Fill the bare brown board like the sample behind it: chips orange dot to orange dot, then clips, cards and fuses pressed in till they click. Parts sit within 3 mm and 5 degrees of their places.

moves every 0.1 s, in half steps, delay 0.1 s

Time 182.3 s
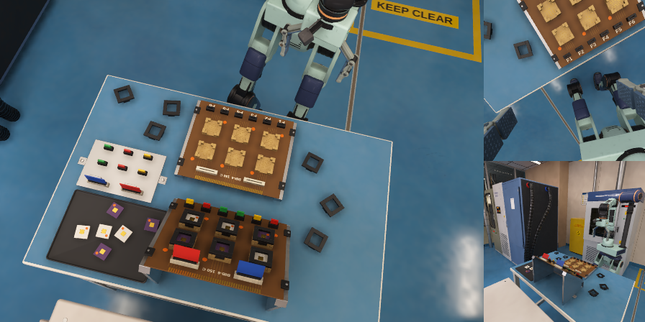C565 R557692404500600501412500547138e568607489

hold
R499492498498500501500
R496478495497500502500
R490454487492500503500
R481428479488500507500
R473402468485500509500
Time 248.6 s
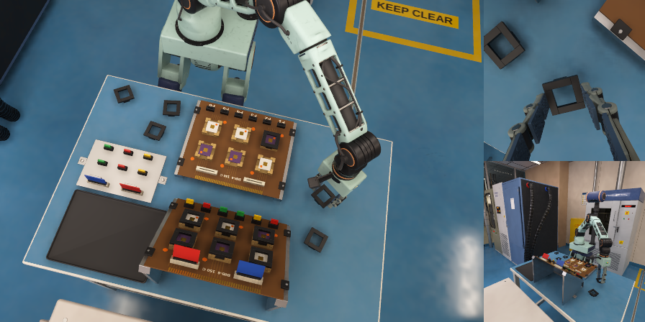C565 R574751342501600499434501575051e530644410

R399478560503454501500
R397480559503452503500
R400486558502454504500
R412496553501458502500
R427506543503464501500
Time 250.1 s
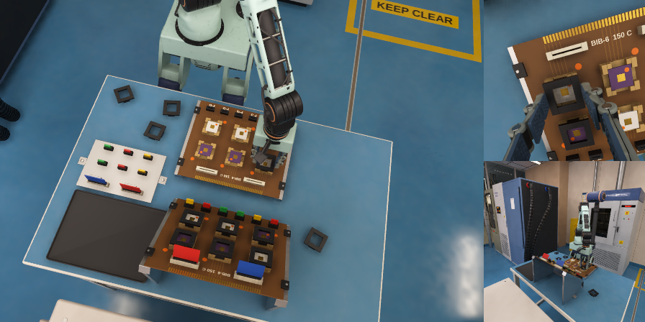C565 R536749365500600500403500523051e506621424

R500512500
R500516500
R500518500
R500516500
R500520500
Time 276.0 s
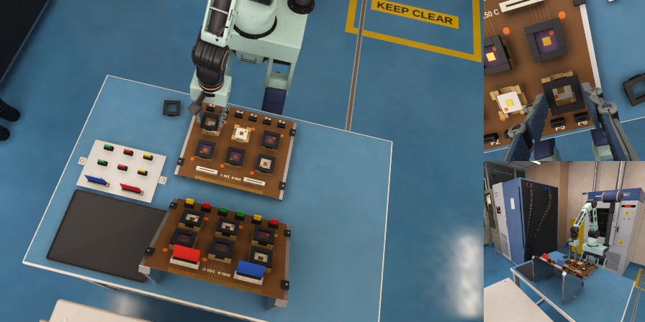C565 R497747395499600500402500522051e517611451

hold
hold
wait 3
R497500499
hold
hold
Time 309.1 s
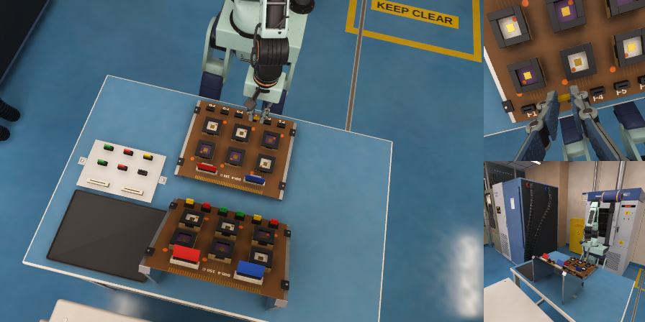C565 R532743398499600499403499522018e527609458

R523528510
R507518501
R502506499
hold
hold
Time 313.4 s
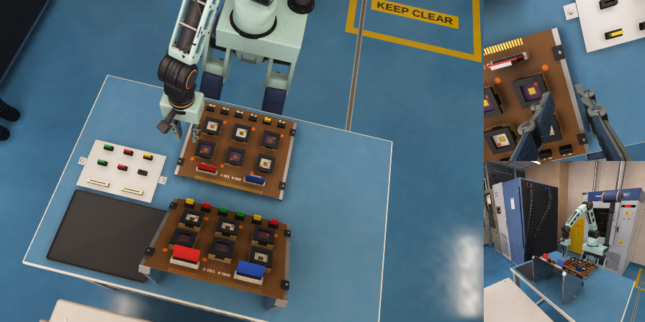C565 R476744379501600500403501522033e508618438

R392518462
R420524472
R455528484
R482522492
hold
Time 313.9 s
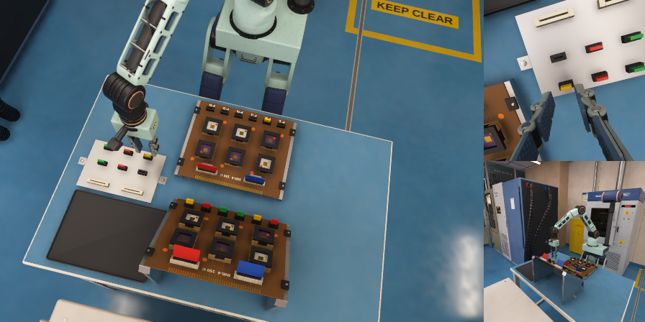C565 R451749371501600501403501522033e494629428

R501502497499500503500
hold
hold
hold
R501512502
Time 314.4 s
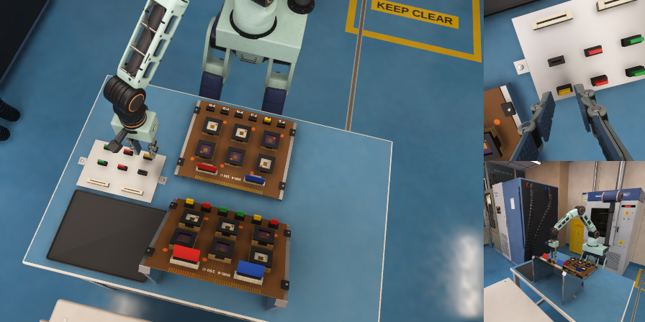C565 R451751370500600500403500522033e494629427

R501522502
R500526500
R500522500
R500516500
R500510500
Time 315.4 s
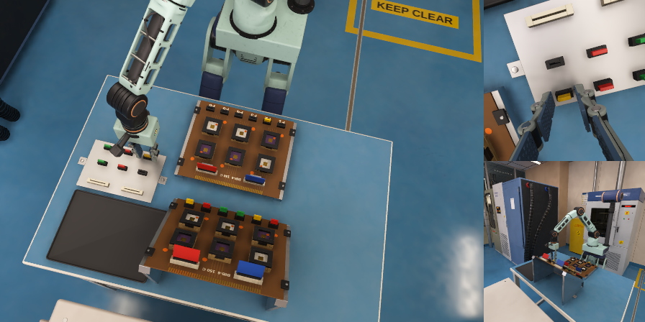C565 R451757370500600500403500522033e492632425

hold
hold
hold
hold
hold
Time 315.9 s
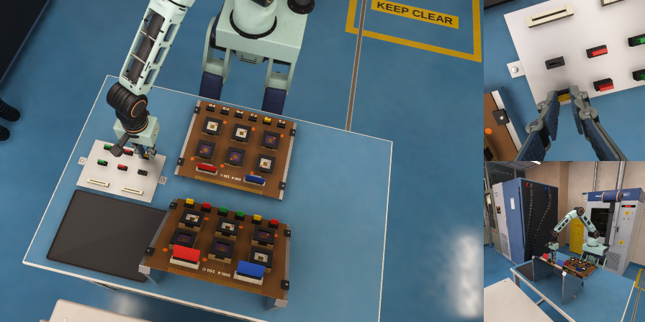C565 R451757370500600500403500522018e492632425

hold
R501488502
R504476505
R520470518
R540470533
R561472555
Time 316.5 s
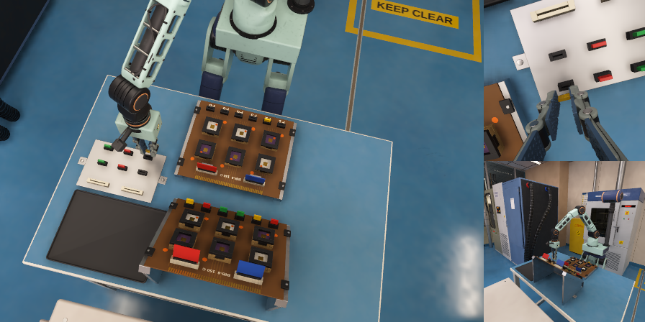C565 R454752373500600500403500522018e494629428

R580476573
R591482584
R596484586
R593488585
R593490585501500497500
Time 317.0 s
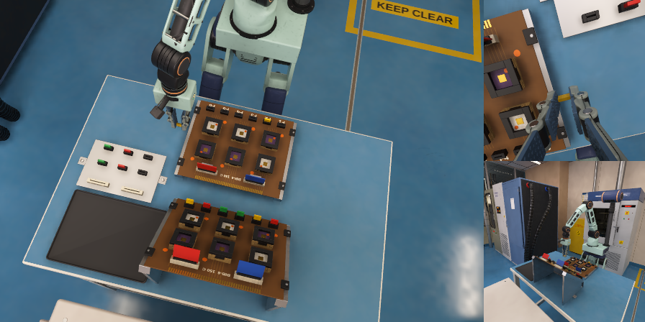C565 R476747394499600499403499522018e508615444

R586496577
R572504565
R547512541
R524516522
R509510507
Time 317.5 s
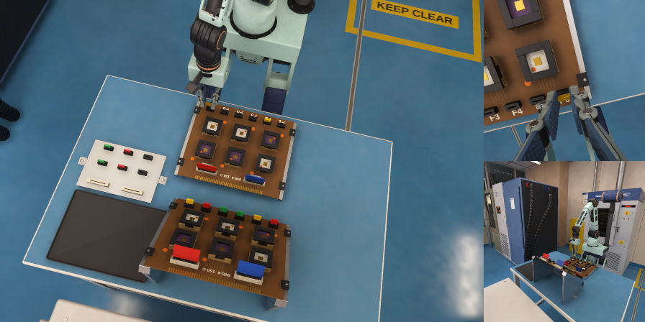C565 R495747411500600499402500522018e519608460

R503504503
hold
hold
R500504500
R500506500
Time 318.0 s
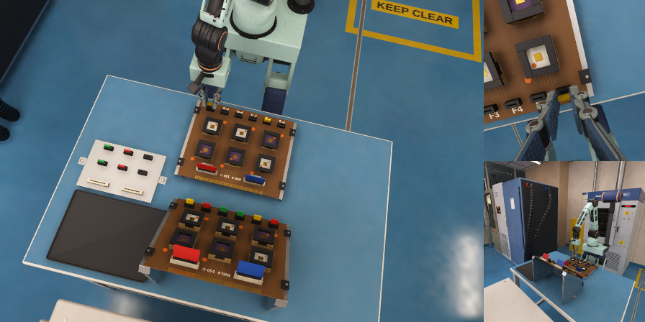C565 R495748411500600499402500522018e519609460

R500508500
R500510500
R501516502
R501520502
R500518500
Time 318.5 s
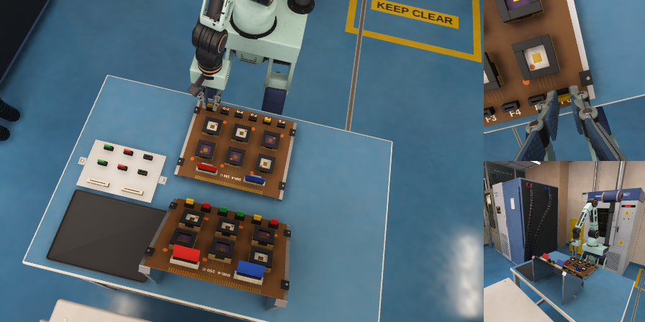C565 R495751411500600499402500522018e517609457

R500518500
R500518500
hold
hold
R501506502
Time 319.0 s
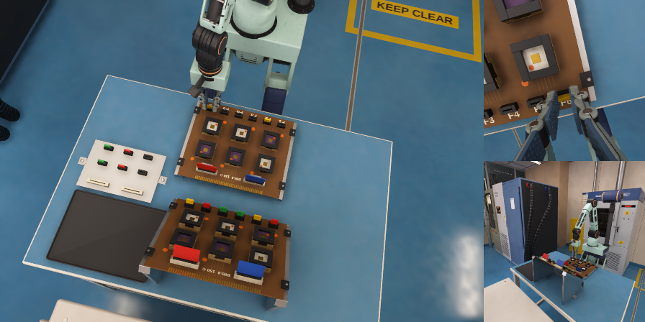C565 R495753411500600499402500522018e517610455

R501502502
R501498502
R500496500
hold
hold
R501496502500500500515
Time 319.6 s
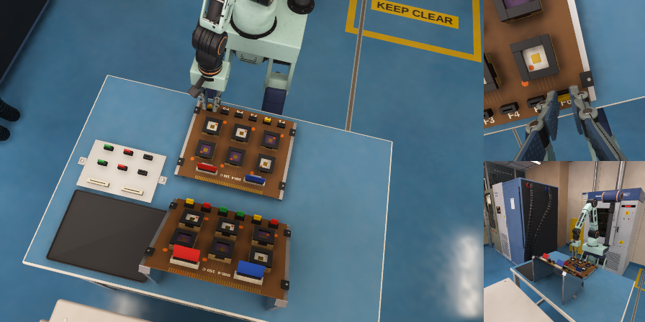C565 R495753411500600499402500522018e517610456

R501498502
hold
hold
hold
hold
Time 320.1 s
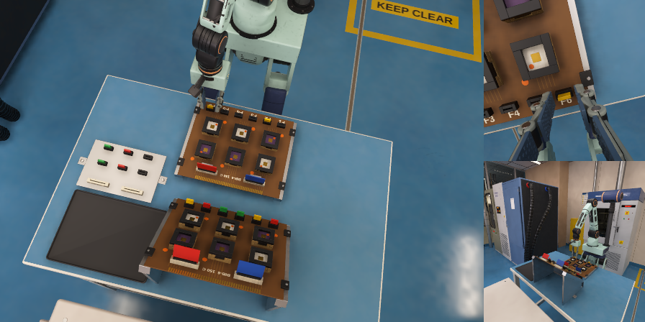C565 R495752412500600499402500522033e517609456

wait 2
R500494500
R500482500
R491470495
R473464487
R447470476
R418480462
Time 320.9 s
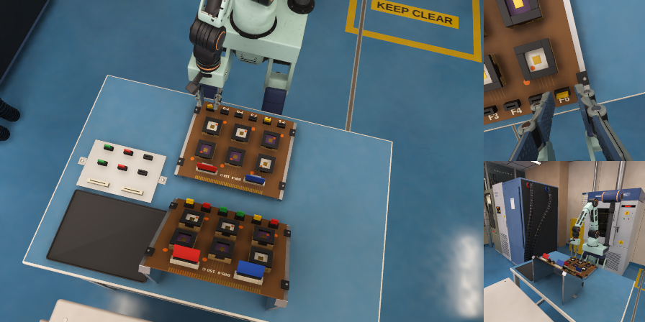C565 R493747410500600499402500522033e518609460

R399492453
R391498450
R389502450
R391504450
R388504449
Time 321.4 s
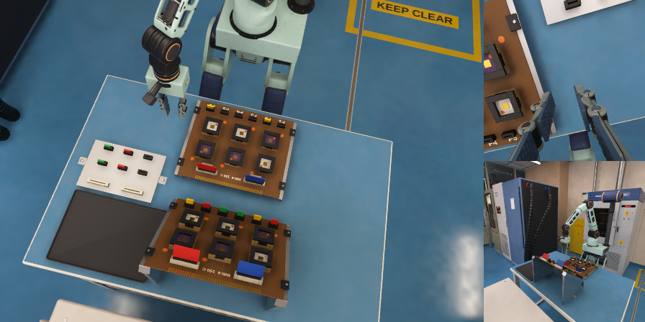C565 R467744398501600500402501522033e507614448

R387502447
R389504450
R389506450499500503500
R399512453
R413520458
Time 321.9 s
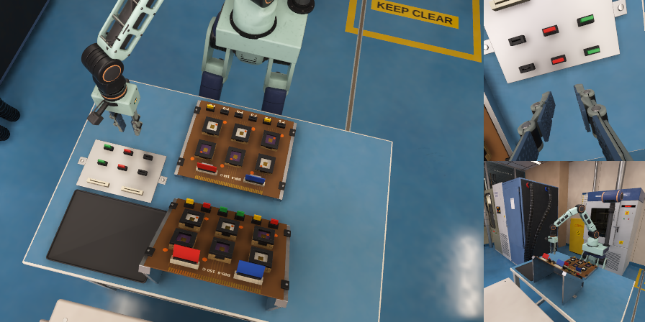C565 R436745384501600500402501522033e489627434

R436524470499500503500
R465524484
R486518493
hold
hold
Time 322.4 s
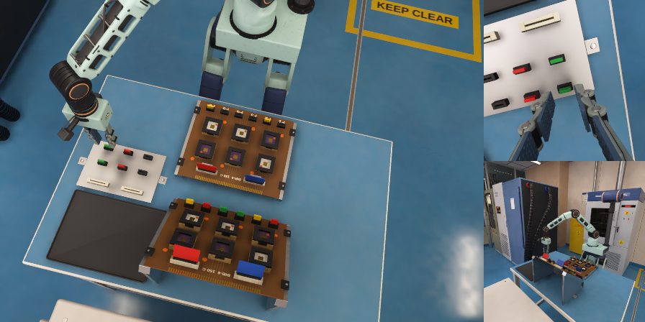C565 R422751377501600500402501522033e480638427

hold
R500500500
R500506500
R500518500
R500524500
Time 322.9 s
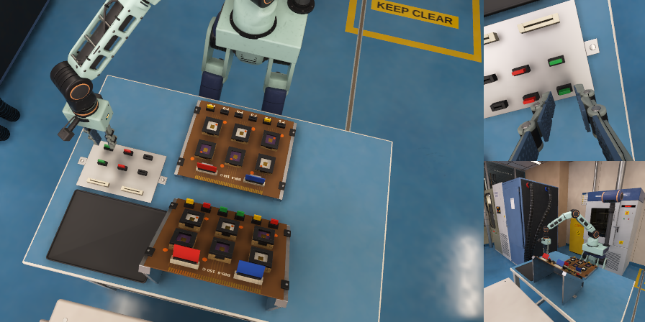C565 R422751377500600500402500522033e480638427

R500524500
R500518500
R500514500
R500508500
hold
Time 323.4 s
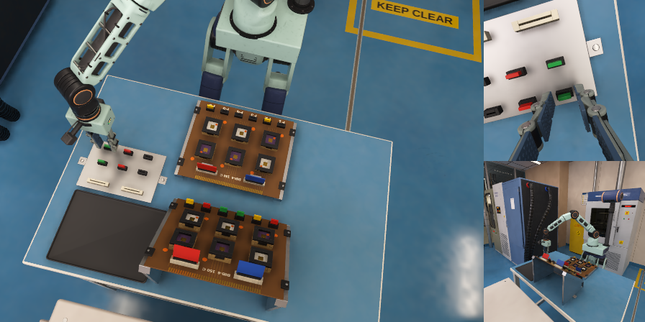C565 R422757377500600500402500522033e478640426

hold
R500500500500500500476
hold
hold
hold
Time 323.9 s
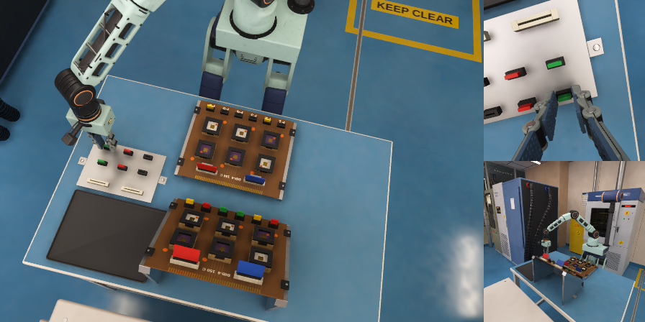C565 R422757377500600500402500522019e478641426

hold
hold
hold
hold
R500488500
R505474502
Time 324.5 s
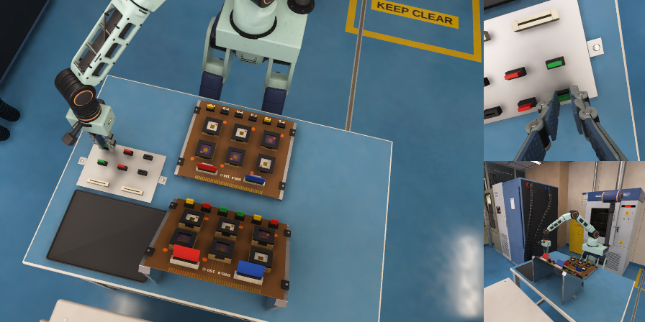C565 R422757377500600500402500522018e478641426

R525464507
R550462516
R582468525
R605478530
R618486534
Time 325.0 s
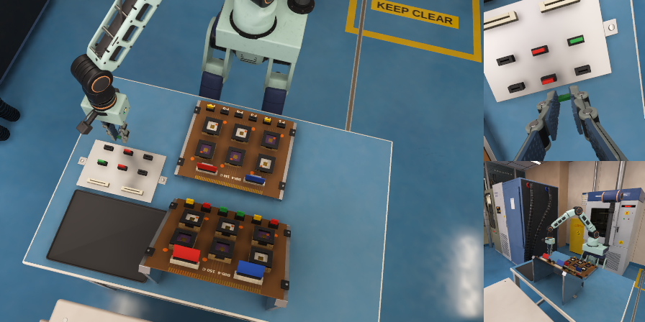C565 R435748381499600499403500522018e486631431

R621488537
R619490538
R621492537
R620494535
R622492534
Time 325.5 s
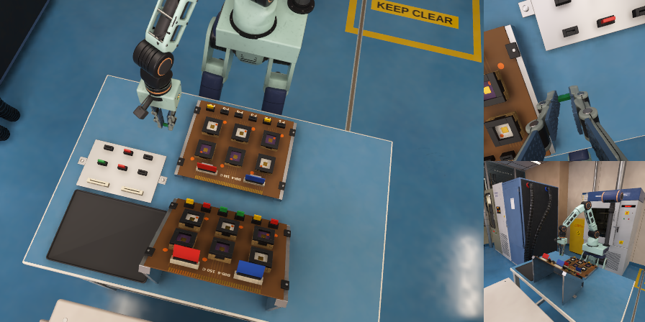C565 R468746391499600499403499522018e505617442

R620492535
R623492536
R621494537
R618498536
R608506531
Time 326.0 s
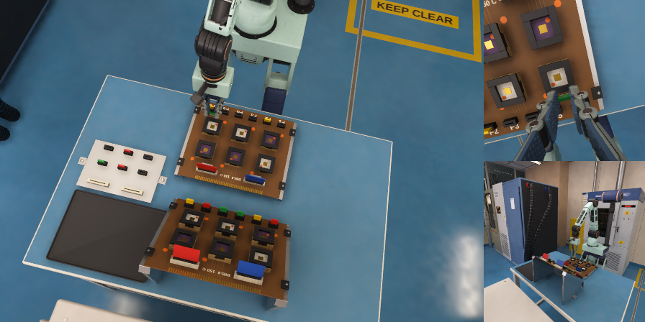C565 R500744401499600499403499522018e519609456

R588514524
R555522514
R528524506
R510514503
R503504501
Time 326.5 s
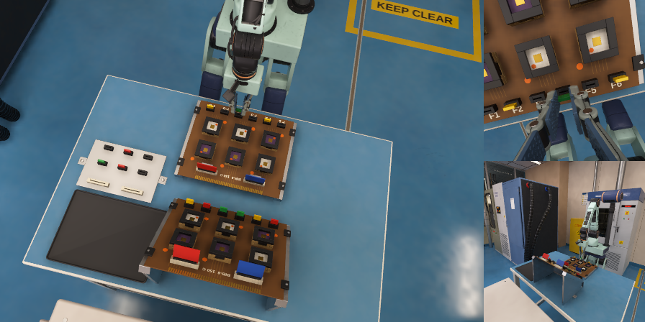C565 R517748406499600500403499522018e524608460

hold
hold
R499504498
R499508498
R499510498
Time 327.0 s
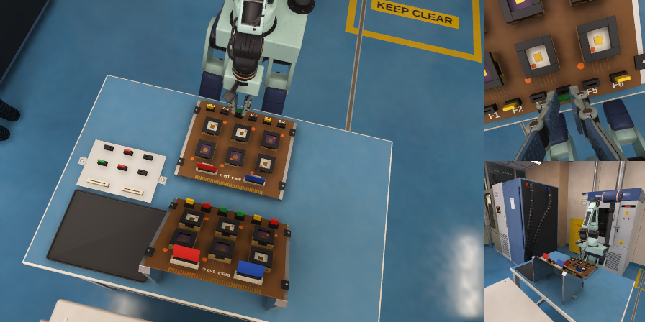C565 R517749406500600500402500522018e524608459

R499510498
R500514500
R500518500
R500518500
R500520500
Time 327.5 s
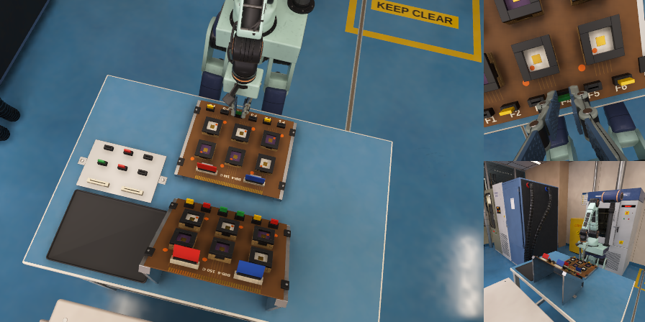C565 R517752406500600500402500522018e523609456

hold
hold
R500506500
R500502500
R500500500
R500498500
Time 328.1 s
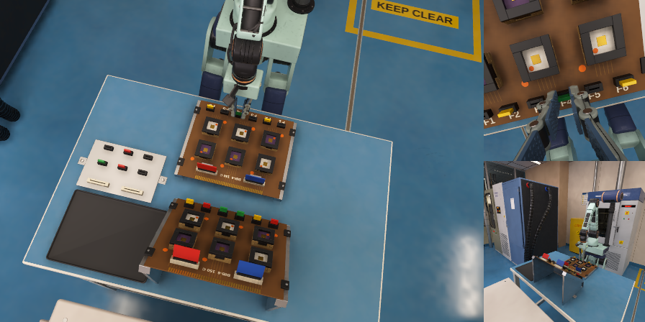C565 R517753406500600500402500522018e523609455

R500496500
hold
hold
R500498500500500500515
hold
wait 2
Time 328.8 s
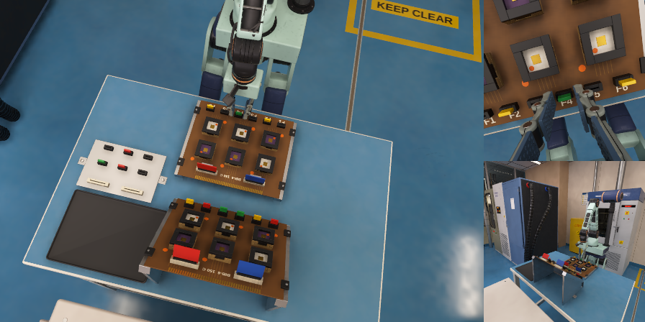C565 R517752406500600500402500522033e523609455

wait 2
R500494500
R500480500
R490468496
R467464488
R436468475
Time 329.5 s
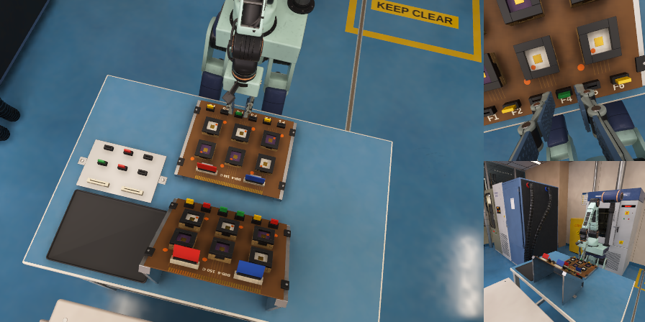C565 R516748406500600500402500522033e524608459

R408480464
R391492456
R381500454
R380502454
R379502452
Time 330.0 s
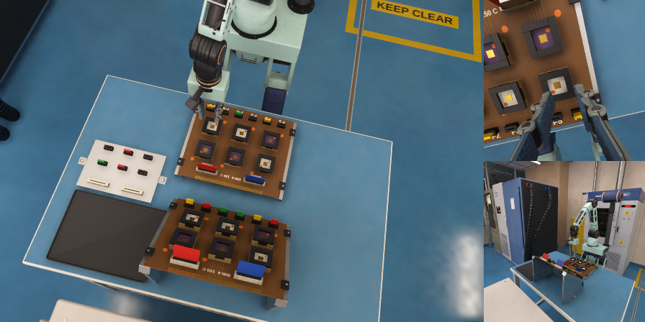C565 R492744396501600500402501522033e517611452

R381502452
R379502452
R380504454
R381506453
R387512456
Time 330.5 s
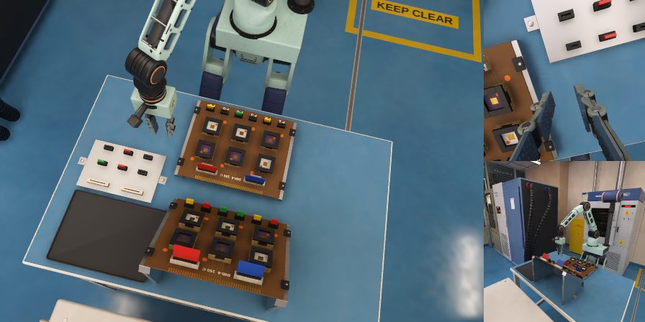C565 R459744383501600500402501522033e501620437

R402520460
R430524471
R461526484
R484520493
hold
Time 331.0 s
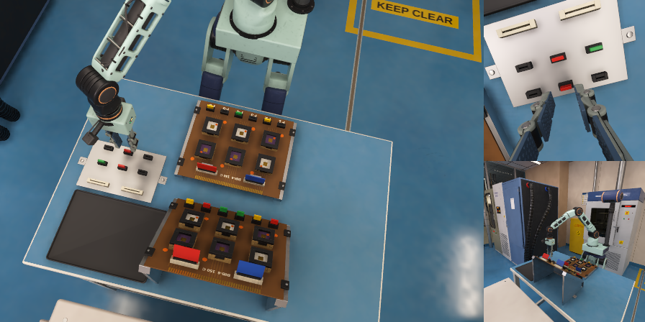C565 R437750374501600501402501522033e488633427

hold
hold
hold
R502514499
R502526499
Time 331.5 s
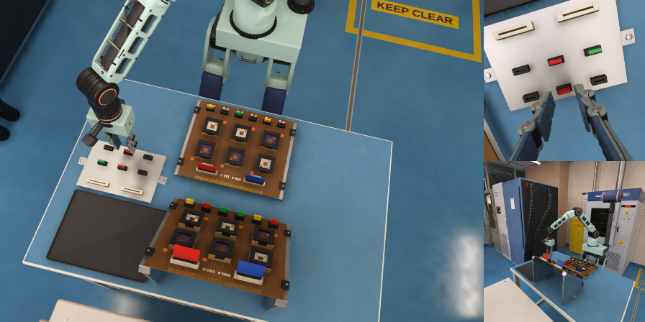C565 R436751374500600500402500522033e487633427

R502528499
R500522500
R500516500
R499510498
R500504500
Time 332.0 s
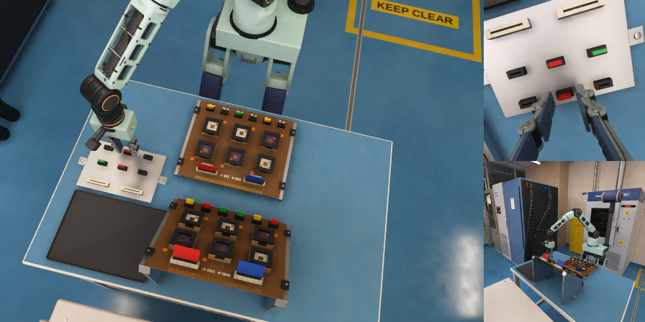C565 R436757374500600500402500522033e486635425

hold
R500500500500500500476
hold
hold
hold
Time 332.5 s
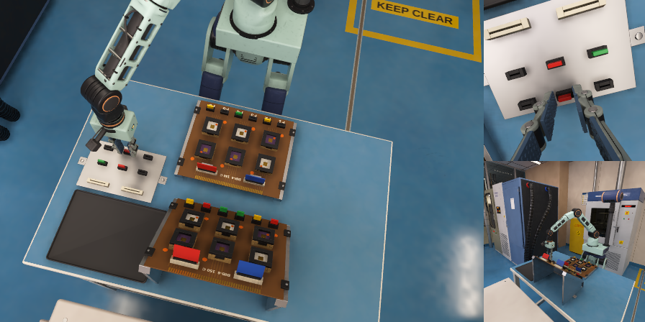C565 R436757374500600500402500522022e486636425

hold
hold
hold
hold
R501488502
R506474504
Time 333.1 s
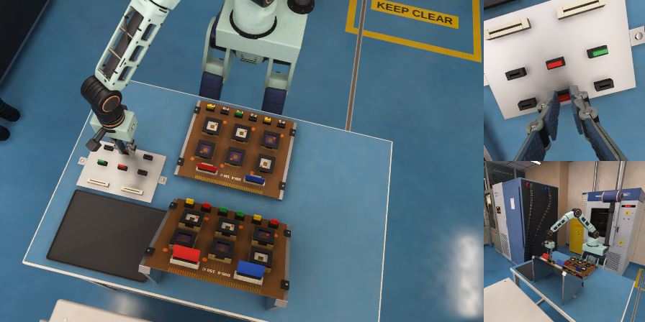C565 R436757374500600500402500522018e486636425

R528464515
R554462526
R584468541
R606478552
R617484558
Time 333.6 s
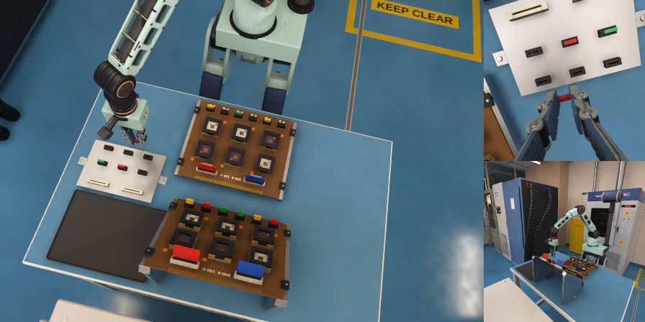C565 R447749379500600499402500522018e494626432

R619486559
R619488559
R619490559501500497500
R621492558
R617494558
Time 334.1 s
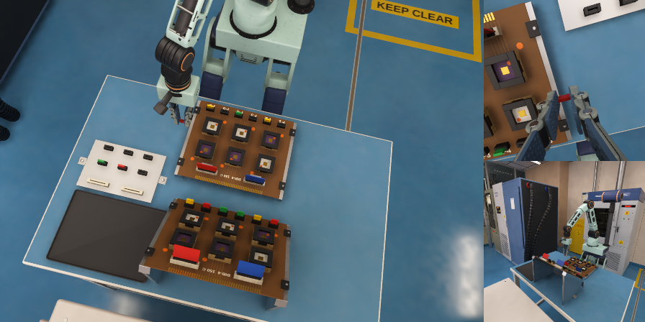C565 R479745395499600499403499522018e512612448

R606500552
R592508545
R562518529
R532522515
R512514504
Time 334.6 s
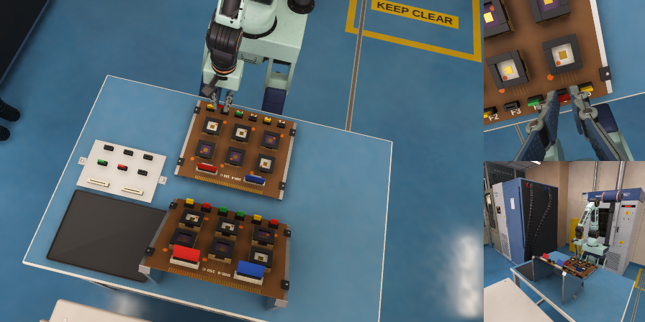C565 R504746408499600499402499522018e522608461

hold
R500500500
hold
hold
R500504500
R502508499
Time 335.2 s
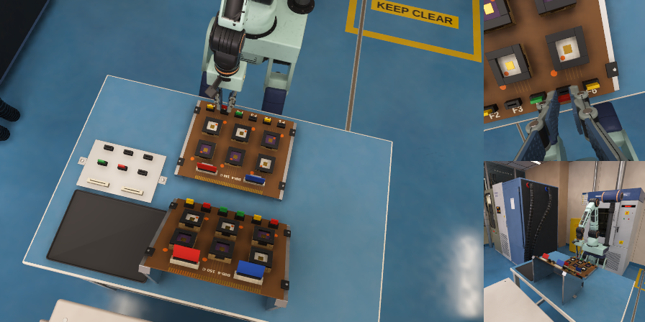C565 R506748409500600500402500522018e522608460

R502510499
R500510500
R500514500
R500518500
R500518500
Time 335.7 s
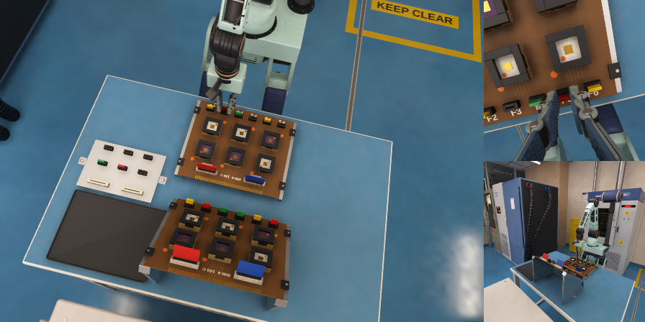C565 R506751409500600500402500522018e521609457

R500518500
R500516500
hold
R500510500
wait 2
R500506500
R500502500
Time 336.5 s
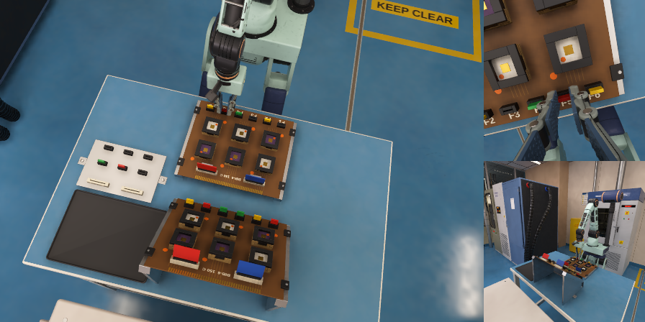C565 R506753409500600499402500522018e520609455

R500500500
R500498500
hold
hold
R500498500500500500515
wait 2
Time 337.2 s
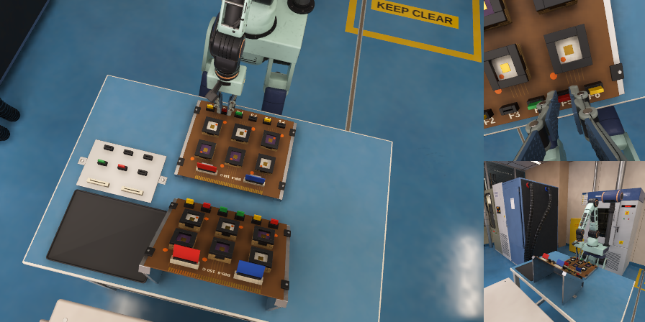C565 R506753409500600500402500522020e520609455

hold
hold
hold
R500494500
R500480500
R490468496
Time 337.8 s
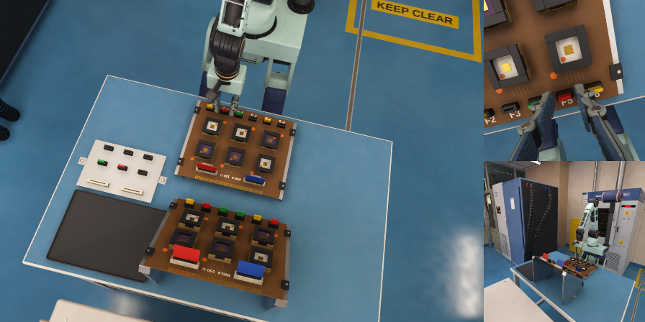C565 R506751409500600500402500522033e521609456

R471464486
R443470472
R416480459
R397490449
R389498446
